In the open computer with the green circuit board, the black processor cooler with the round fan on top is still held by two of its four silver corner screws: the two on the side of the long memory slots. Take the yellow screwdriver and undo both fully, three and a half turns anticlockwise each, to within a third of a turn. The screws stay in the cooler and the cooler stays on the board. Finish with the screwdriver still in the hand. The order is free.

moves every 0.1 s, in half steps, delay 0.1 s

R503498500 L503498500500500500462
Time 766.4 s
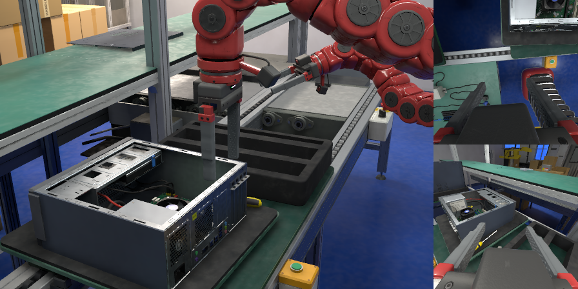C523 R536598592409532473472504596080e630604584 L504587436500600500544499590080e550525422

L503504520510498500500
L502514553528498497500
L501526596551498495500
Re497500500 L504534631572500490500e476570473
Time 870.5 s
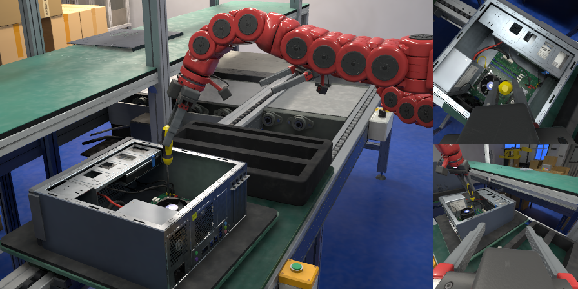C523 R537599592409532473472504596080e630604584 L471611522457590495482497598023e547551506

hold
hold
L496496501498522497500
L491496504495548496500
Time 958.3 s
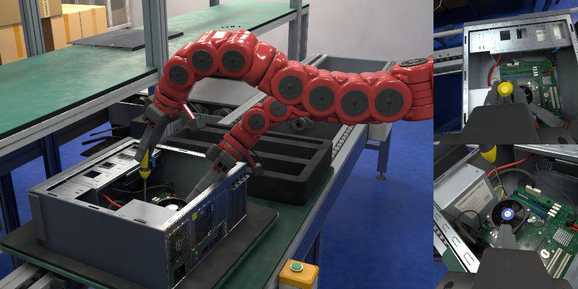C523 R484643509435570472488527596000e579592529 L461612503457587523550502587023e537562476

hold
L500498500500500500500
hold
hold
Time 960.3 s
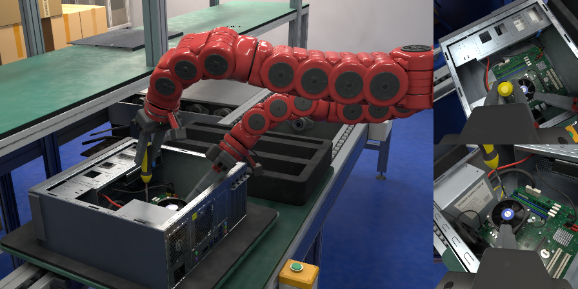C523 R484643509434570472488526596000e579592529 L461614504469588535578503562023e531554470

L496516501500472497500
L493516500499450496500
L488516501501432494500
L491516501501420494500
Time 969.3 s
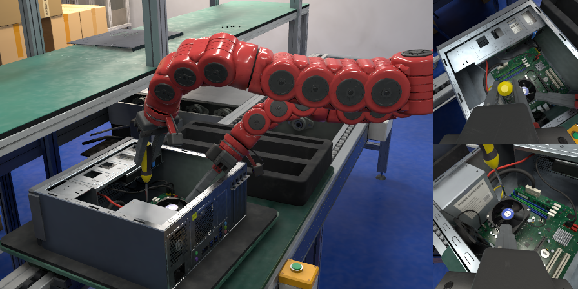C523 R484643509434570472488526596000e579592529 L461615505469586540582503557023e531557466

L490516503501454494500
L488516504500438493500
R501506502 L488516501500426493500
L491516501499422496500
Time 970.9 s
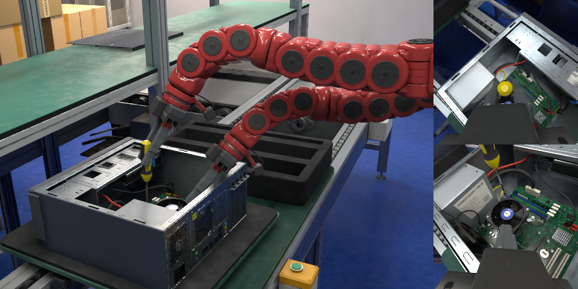C523 R484643509435570472488526596000e579592529 L460614503450585485468497595023e542556498

L498488501500518500500
L495488504496540498500
L492496506494570495500
L488498507495594494500
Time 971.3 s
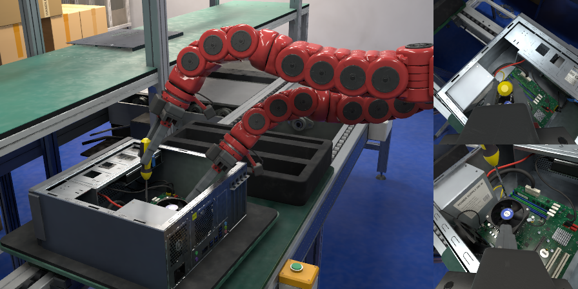C523 R484643509435570472488526596000e579592529 L460613503449586491479498598023e542559494

L492500506496612495500
L498494507499620498500
L509496506500624503500
L515498504500622507500
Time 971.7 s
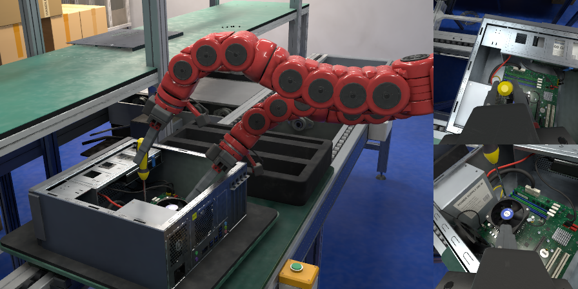C523 R484643509435570472488526596000e579592529 L459613504454587517536501593023e537562478

L518496501503606510500
L519494499503584510500
L514494499503552508500
hold
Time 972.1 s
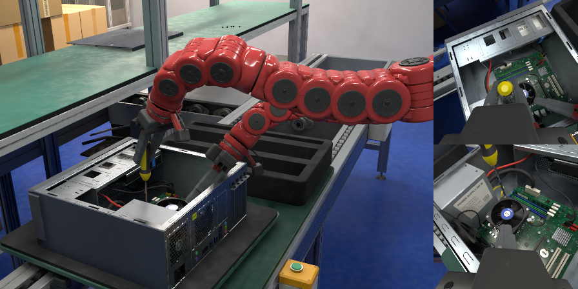C523 R484643509435570473488526596000e579592529 L461613504467585540580503559023e532560465

L503498500
L504500502500502500500
hold
hold
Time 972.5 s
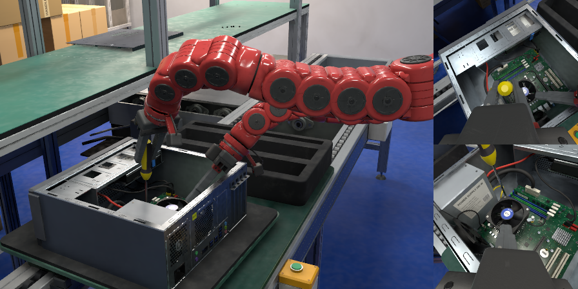C523 R484643509435571473488526596000e579592529 L461613504469584543584504554023e532559464

hold
hold
L501498502
hold
hold
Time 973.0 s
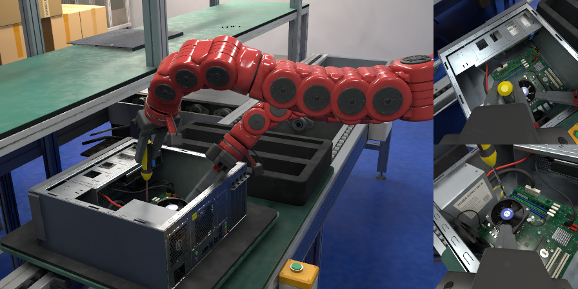C523 R484643509435571473488526596000e579592529 L461613505469585543584504554023e532559464

hold
hold
L502502499
L502506499
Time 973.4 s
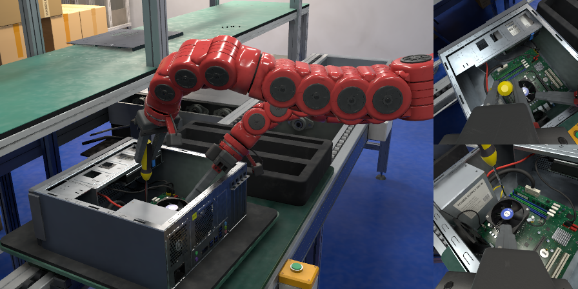C523 R484643509435570473488526596000e579592529 L461613505469585543584504554023e532559464

L502510499
L502510499
L502514499
R502506496 L500516500500498500500
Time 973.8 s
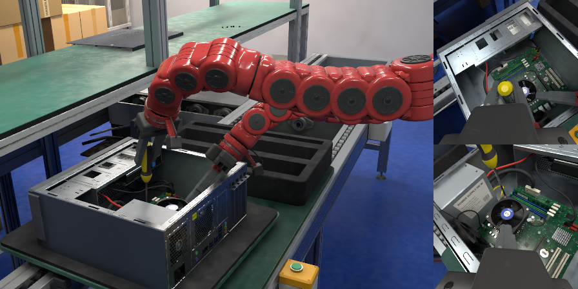C523 R484643509435570473488526596000e579592529 L461614504469584543584504554023e531560464

L497516500500488497500
L494516502499474496500
L490518503499452491500
L487516502499436491500
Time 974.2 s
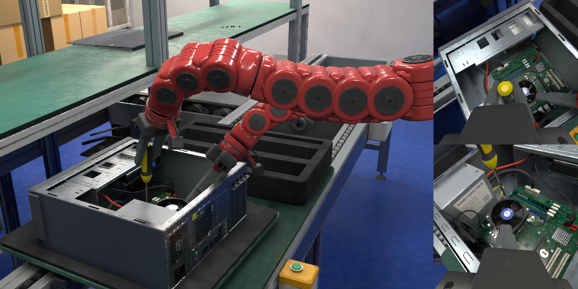C523 R484643509434570473488526596000e579592529 L461615504466585541580503560023e532561467

L487516499500424490500
L488518501500420493500
L490516497501418494500
L496516498500418497500
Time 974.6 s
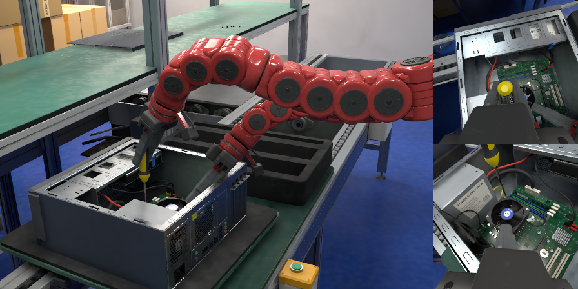C523 R484643509434570473488526596000e579592529 L459615504457587525551501586023e536563477

L499516496503416500500
L501516494503416500500
L507516492505416504500
L511518492505420504500
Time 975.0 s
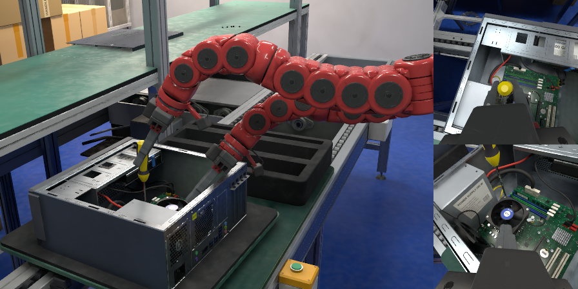C523 R484643509434570473488526596000e579592529 L458614504449586504508500600023e541561489

L511516492506430505500
L511516495505446504500
R501506494 L509510496504466502500
L505504496
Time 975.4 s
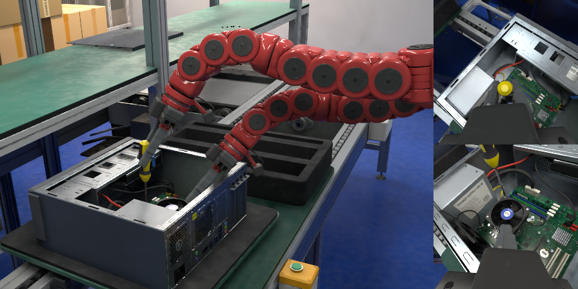C523 R484643509434570473488526596000e579592529 L460615503447584487472498596023e543559498

L503496498503492500500
L502490499502500499500
L498488501499518498500
R502506496 L495488504498540497500
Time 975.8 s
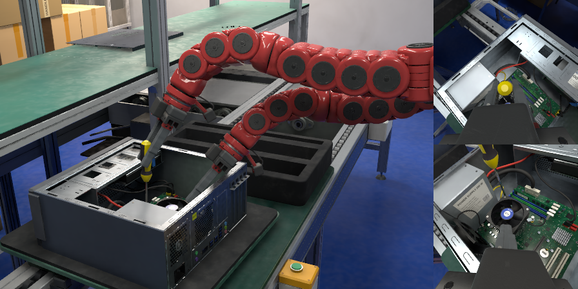C523 R484643509435571473488526596000e579592529 L460614503448584485468497595023e544558498

L490492507496572495500
L488498507495598494500
L488496507498616497500
L499496506499624498500
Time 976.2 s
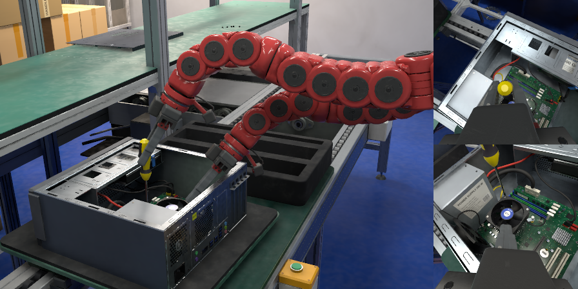C523 R484643509435571473488526596000e579592529 L458614504449586503505500600023e541563486

R501506494 L509496506501626504500
L517494503501624509500
L518494501503608510500
L517494500503586510500
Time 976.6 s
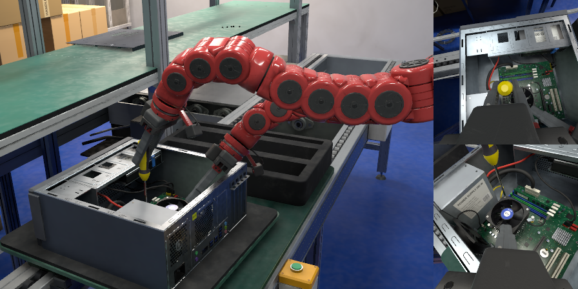C523 R484643509435571473488526596000e579592529 L460614505461585534567501574023e534563468

R502506496 L514494499500554507500
hold
hold
L503498500500502500500
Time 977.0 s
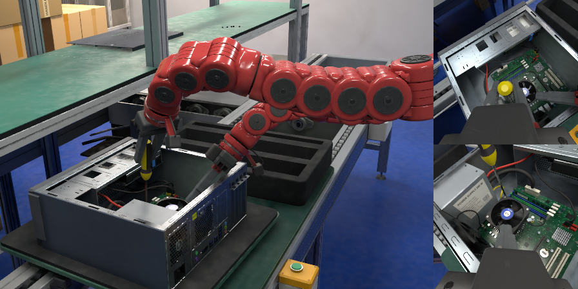C523 R484643509435571473488526596000e579592529 L461613505469584545586504551023e531559463

hold
L502498499
hold
hold
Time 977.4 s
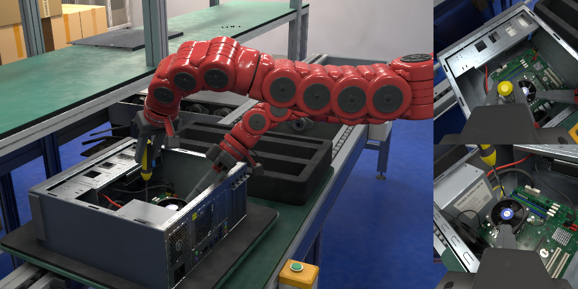C523 R484643509434570473488526596000e579592529 L461613504470584545586504550023e531559463

hold
L502498499
hold
hold
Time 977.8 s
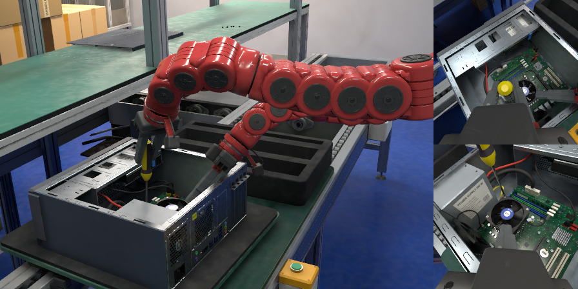C523 R484643509434570473488526596000e579592529 L461613504470584545586504551023e531559463

hold
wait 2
L501502502
L503504500
L501508502
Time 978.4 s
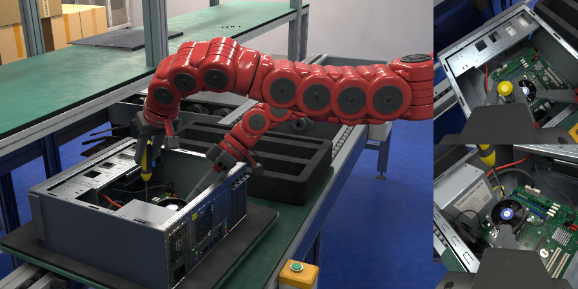C523 R484643509434570473488526596000e579592529 L461614504470584545586504550023e531559463

L500510500
L501514502
L503516500500498500500
L498516501502486499500
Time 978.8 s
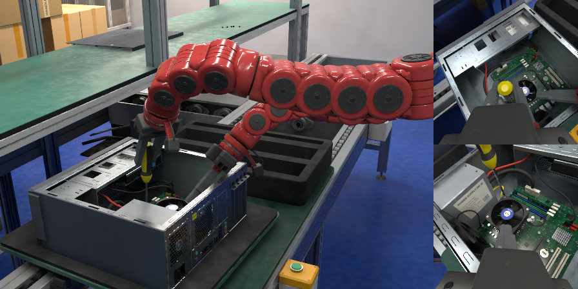C523 R484643509434570473488526596000e579592529 L461615504469584545586504551023e531560463

L494516502502472496500
L488516501500452493500
L487516502501434492500
L487516502499422491500
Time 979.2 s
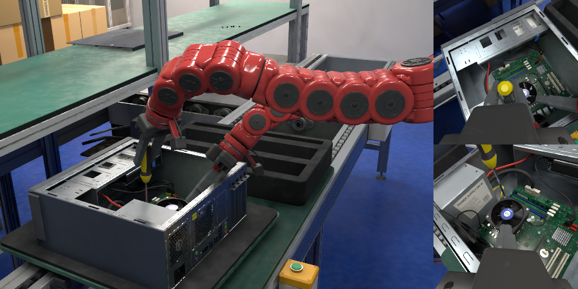C523 R484643509434570473488526596000e579592529 L460615504463584539574502567023e534563467

L486516501501416492500
L490516500501416494500
L493516498502416496500
L498516497502416499500
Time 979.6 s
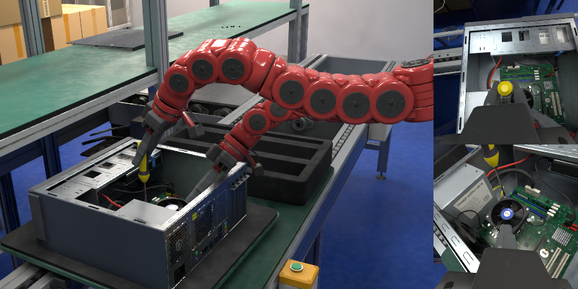C523 R484643509434570473488526596000e579592529 L458615504452586519537500593023e538565479

L501516494503416500500
L507516492504416505500
R501506494 L511516492505418506500
L512516493505428506500
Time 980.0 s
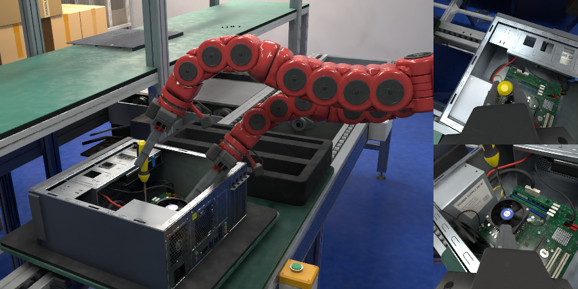C523 R484643509434570473488526596000e579592529 L459615503447584497493499600023e543563492

L510514493506442505500
L506510495506464501500
L505504496
L503496498503494500500
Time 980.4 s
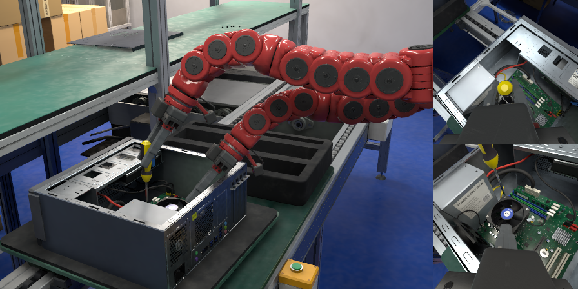C523 R484643509434570473488526596000e579592529 L460614502446583484468497595023e544559498

L504490499502500499500
L498488501499518498500
L494488505498540497500
R502506496 L489494505496572495500
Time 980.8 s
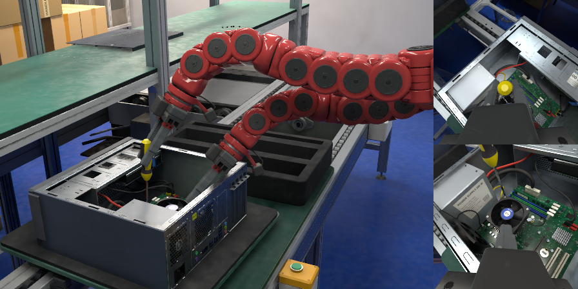C523 R484643509435570473488526596000e579592529 L460613503446583488474498597023e544561497

L489498508495596494500
L489496508496614495500
L499498508499622498500
R501506494 L509494506501626504500
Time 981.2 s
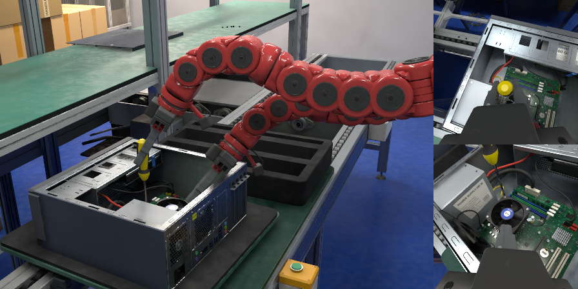C523 R484643509434570473488526596000e579592529 L458614504450585515529501596023e540565482

L517494503501624509500
L520494500503608510500
L518492501503586510500
R502506496 L513494501500554507500
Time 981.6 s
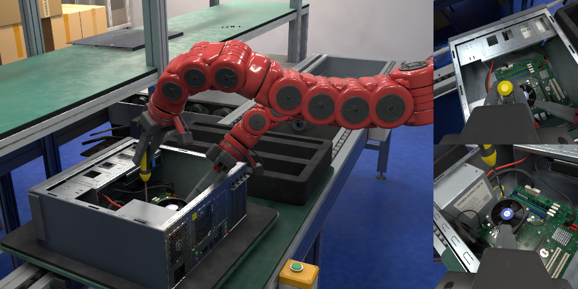C523 R484643509435571473488526596000e579592529 L461613504464583542579503561023e534563465

L507496500501528504500
hold
hold
hold
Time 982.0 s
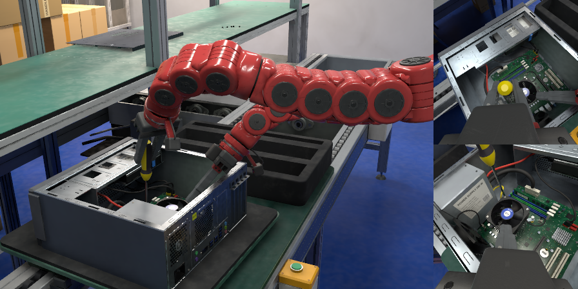C523 R484643509434570473488526596000e579592529 L461613504468583547586504551023e532561463

hold
L501500502
L501502502
hold
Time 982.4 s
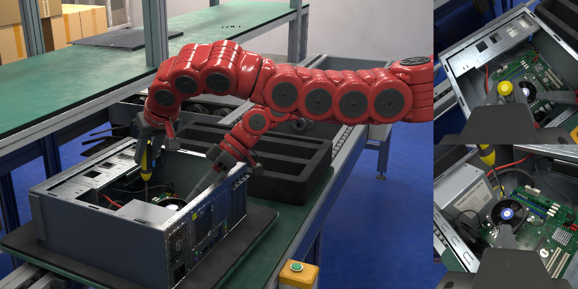C523 R484643509434570473488526596000e579592529 L461613504468583547586504551023e532561463

L501504502
L501508502
L503510500
L503514500
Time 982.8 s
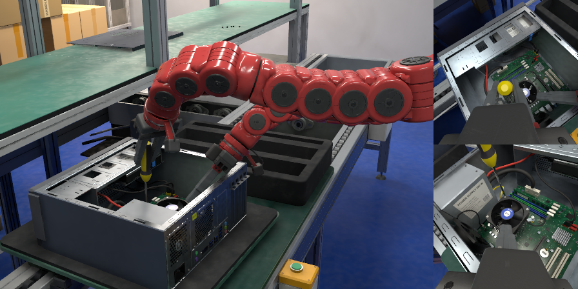C523 R484643509434570473488526596000e579592529 L461615505468583547586504551023e532561463

L502514499501498502500
L498516501502486499500
L496516501502472496500
L490516503500452493500
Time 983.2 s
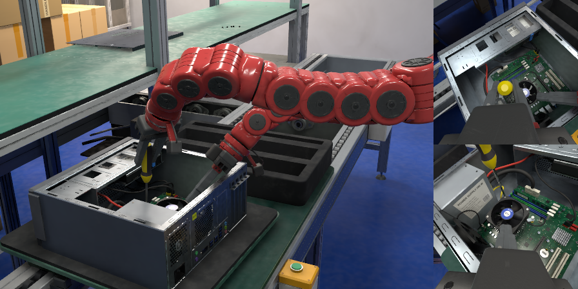C523 R484643509434570473488526596000e579592529 L461615504466582545583504556023e533564464

L485516503500436490500
L484516502500424490500
L487516499500418493500
L489516498501416494500
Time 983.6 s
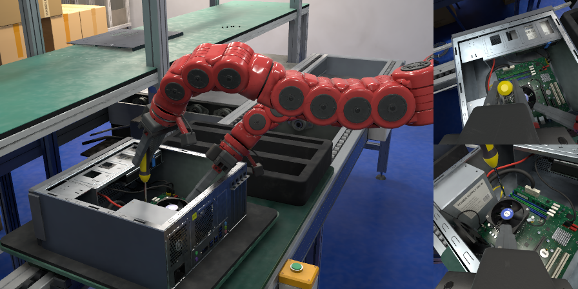C523 R484643509434570473488526596000e579592529 L459615504455584530557501582023e537566473

L494516495502414496500
L498516494503414500500
L502516493504416502500
L507516492504416505500
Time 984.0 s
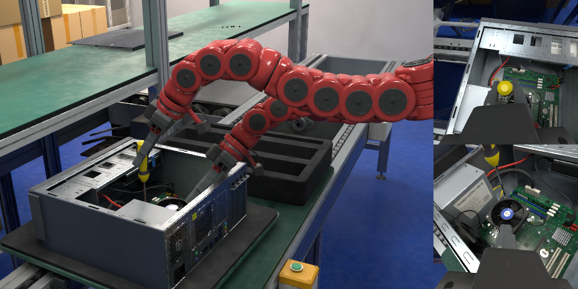C523 R484643509434570473488526596000e579592529 L458615504447584508515500599023e542566485

L509516491506418505500
R501506494 L511514492506428505500
L512514493505444504500
L509510496504464502500
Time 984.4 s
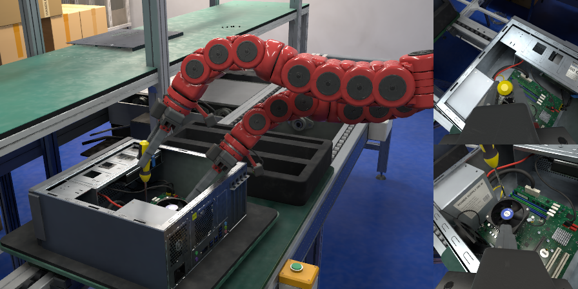C523 R484643509434570473488526596000e579592529 L459615502444582487474498597024e545562497

L508502497
L503494498
L503490498502498499500
L503488498
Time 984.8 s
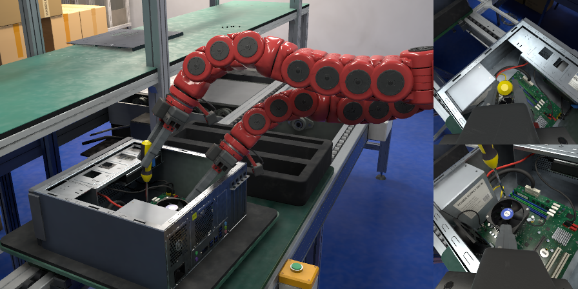C523 R484643509435571473488526596000e579592529 L460615502445582484467497594023e546561499

hold
hold
R502506496 L502498499
hold
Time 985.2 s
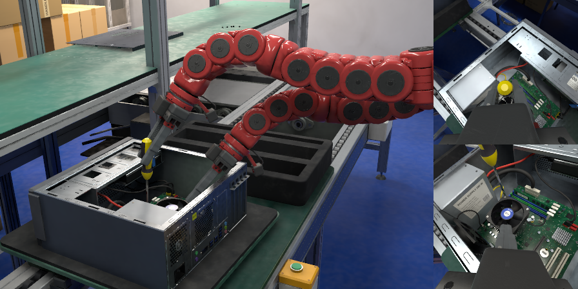C523 R484643509435571473488526596000e579592529 L460613502445582484467496594023e546561499

hold
L499488498500504500500
L493480498500510500500
L489466498499522498500
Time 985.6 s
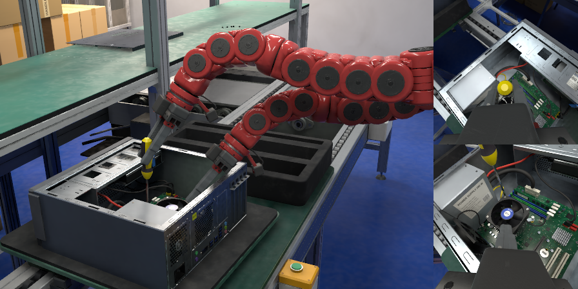C523 R484643509434570473488526596000e579592529 L460612502444582484468497595023e546560499

L489454498499534498500
L490442500496550498500
L488432501496562498500
L494424499496572498500
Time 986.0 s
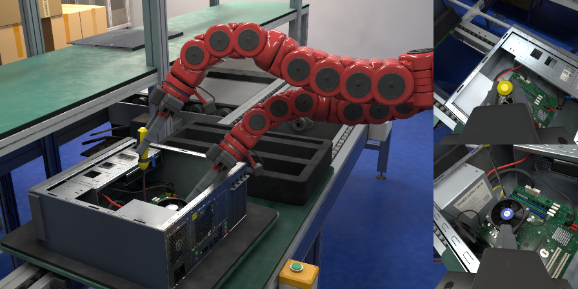C523 R484643509434570473488526596000e579592529 L458604502443582496491499600023e544559492

L503418498498576497500
R502504496 L512410493499572498500
R502500496 L519406489499564498500
R502498496 L523410481500546500500
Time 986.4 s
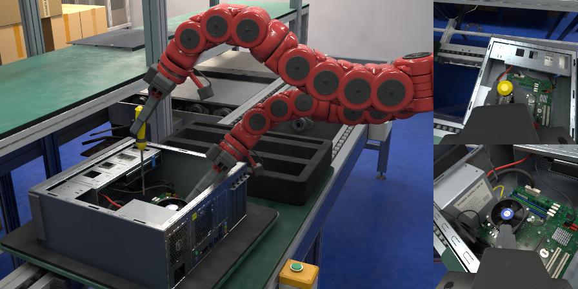C523 R484643509435570473488526596000e579592529 L459591501447583516530500596023e540554480

R502494496 L528414477
R503488498 L530426476
R503478498 L529442479
R505464504 L523458481
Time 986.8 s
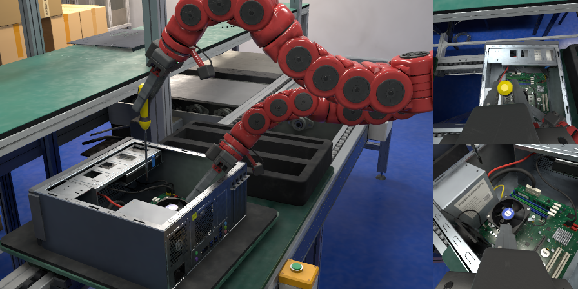C523 R484642509435571472488526596000e579592529 L463579498449583523541500591023e539548473

R509450506501500502500 L519470486
R518430511504500502500 L513482491
R525408521506500505540
R538394539510500507540
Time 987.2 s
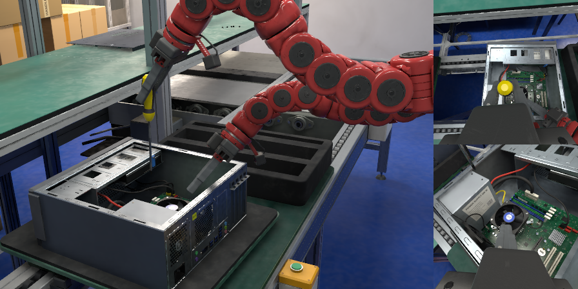C523 R486633510434571474488525596000e581591529 L465576496449583523540500591023e540547472

R550388558514500509540
R562394578517500513540
R568406594517500513540
R571430594514498509536e541504567
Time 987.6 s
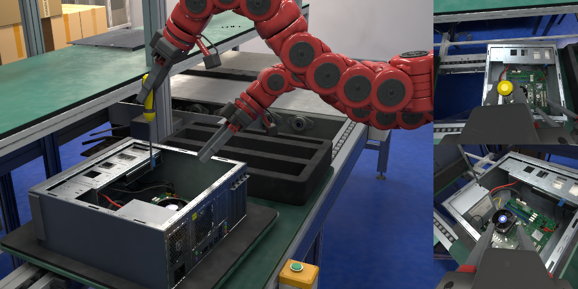C523 R495616521430568480487516598058e588591533 L465576496449583523540500592023e540547472

R566450590511498505500 L504496502
R554466574507498502500
R542480558
R529490536
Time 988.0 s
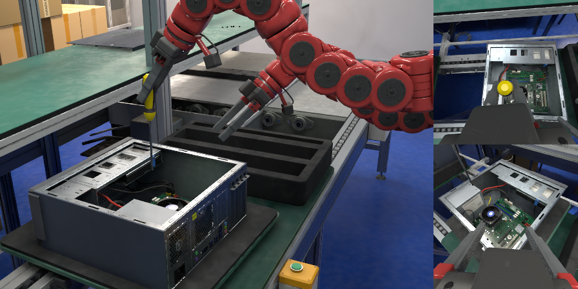C523 R504609534428567482486511598080e593592542 L465576496449583523540500592023e540547472

R516496518
hold
hold
hold
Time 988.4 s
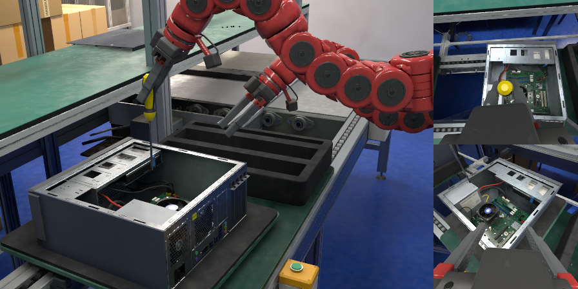C523 R505609536428567482486511598080e594592544 L465576496449583523540500592023e540547472

hold
hold
hold
hold
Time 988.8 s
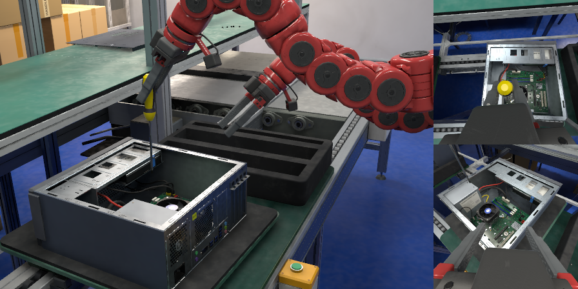C523 R505609536428567482486511598080e594592544 L465576496449583523540500592023e540547472

hold
hold
hold
hold
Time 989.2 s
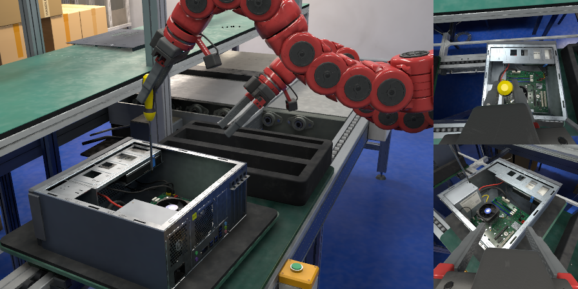C523 R505609536428567482486511598080e594592544 L465576496449583523540500592023e540547472

done
